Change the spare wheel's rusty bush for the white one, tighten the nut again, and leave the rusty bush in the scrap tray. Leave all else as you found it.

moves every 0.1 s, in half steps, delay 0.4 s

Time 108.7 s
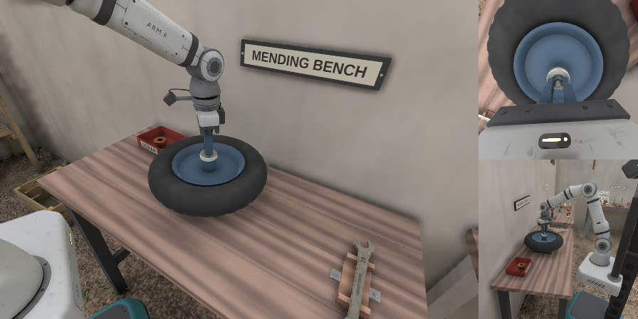C535 R484587385500600500487500599018e423487329

R500498500500622500500
R500498500500622500500
R500498500502622499500
R500498500502616499500
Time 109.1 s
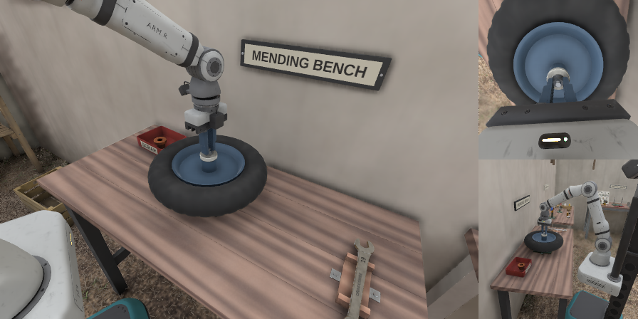C535 R484587385500600500569500573018e423487329

R500498500500604500500
R500498500500566500500
hold
hold
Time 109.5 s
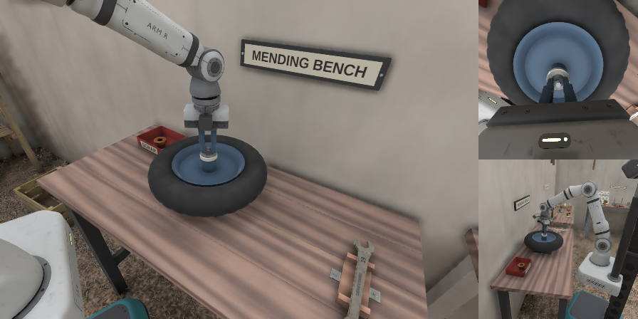C535 R484587385500600500600500492018e423487329

hold
R500496500500500500513
hold
hold
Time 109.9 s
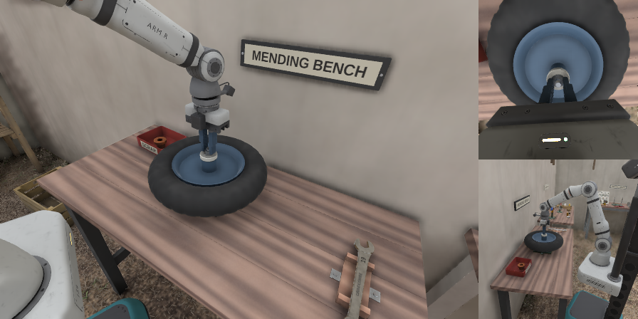C535 R484587385500600500584500445018e423487329

hold
hold
hold
R499502498500476500500
R500500500500434500500
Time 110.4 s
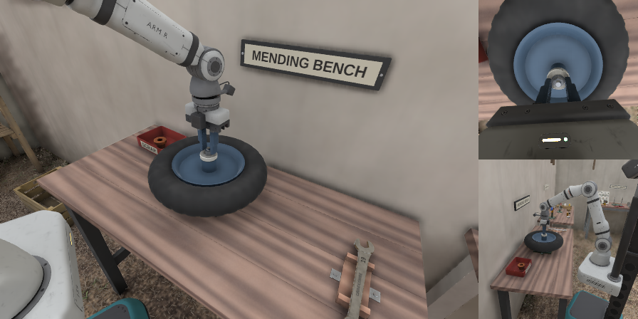C535 R484586385500600500584500445031e423487329

R500500500500402500500
R500500500500386500500
R500500500500380500500
R500500500500378500500
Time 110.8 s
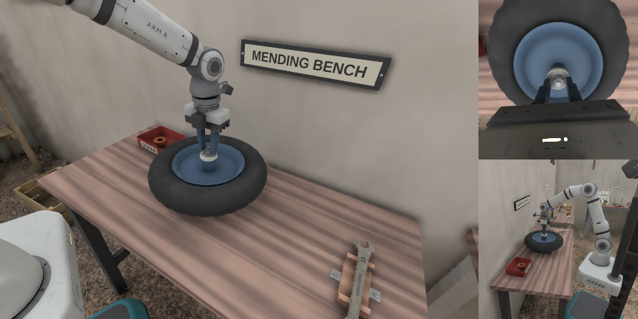C535 R484586385500600500590500457031e423487329

R500500500500378500500
R499500498500378500500
R499498498500378500500
R500498500500378500500
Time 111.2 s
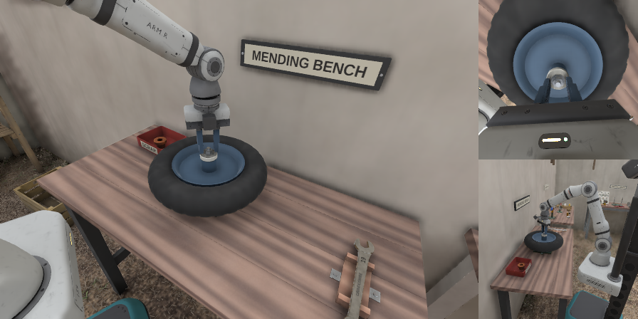C535 R484586385500600500593500537031e423487329

R500500500500378500500
R500500500500378500500
R500500500500378500500
R500498500500378500500
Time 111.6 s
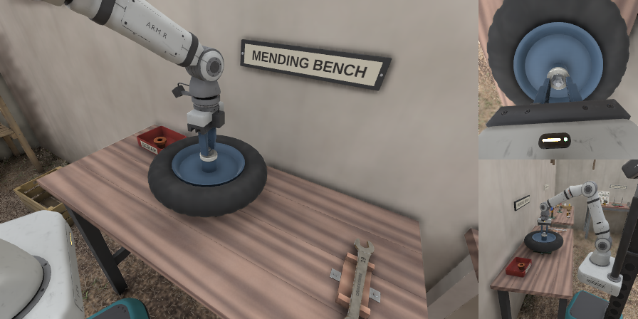C535 R484586385500600500529500596031e423487328

R500500500500378500500
R500500500500378500500
R500500500499378498500
R500500500499378498500
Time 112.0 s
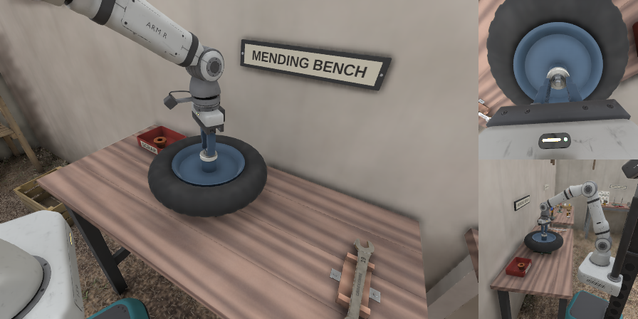C535 R484586385500600500444500583031e423487328

R499498498500378500500
R500500500500378500500
R500500500500378500500
R500500500500378500500
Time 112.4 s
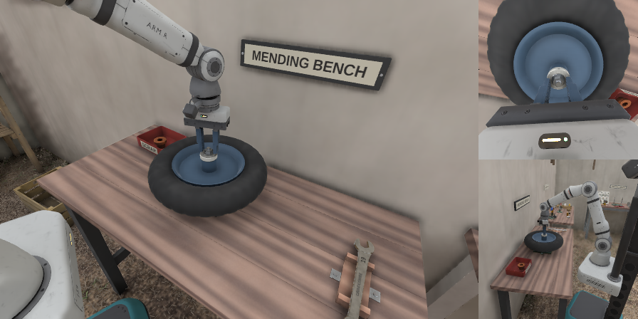C535 R484586385500600500400500509031e423487329

R500498500500382500500
R500500500500388500500
R500500500500414500469
R500500500500458500500
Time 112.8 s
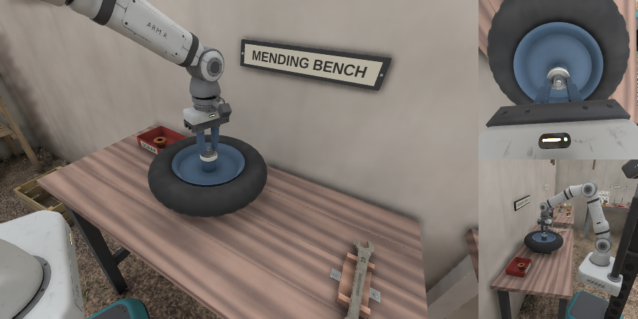C535 R484586385500600500431500428031e423487329

hold
hold
R500500500500500500500
hold
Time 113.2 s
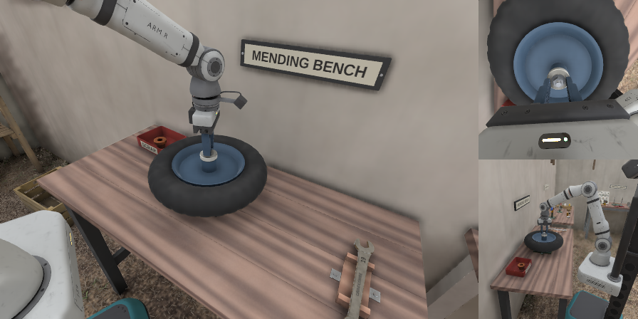C535 R484586385500600500493500400031e423487329

hold
hold
hold
R500500500500540500500
R500500500500580500500
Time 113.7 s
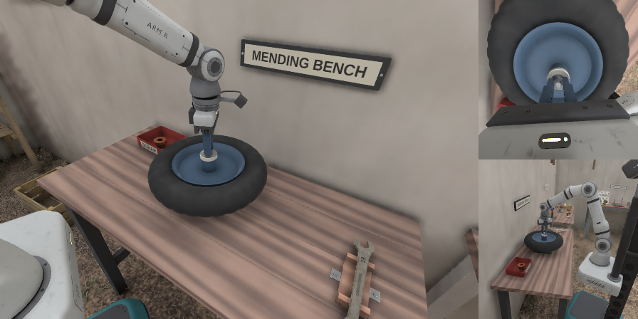C535 R484586385500600500495500400018e423487329

R500500500500606500500
R500500500500616500500
R500500500500622500500
R500500500500622500500
R500500500500622500500
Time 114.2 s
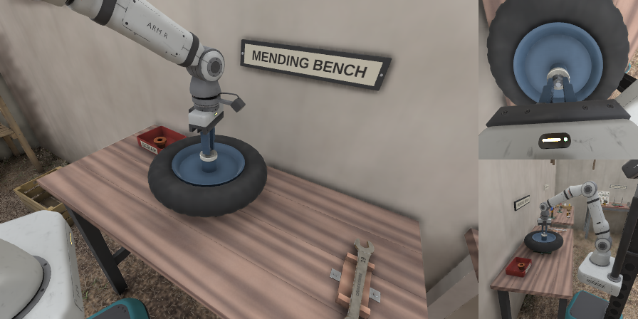C535 R484586385500600500458500409018e423487329

R500500500500622500500
R500500500500622500500
R500500500500622500500
R500500500500622500500
